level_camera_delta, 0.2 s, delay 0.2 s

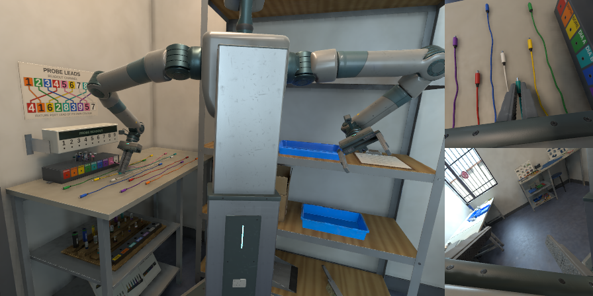R 508 188 804, -25 33 -91, -69 60 41, 128. L -534 409 1252, -18 87 -46, -93 0 37, 10. Base. Camera 1235, 1 20 98, 100 -4 0

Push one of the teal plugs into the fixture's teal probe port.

R500500499 L483469497500537499490 B500500500
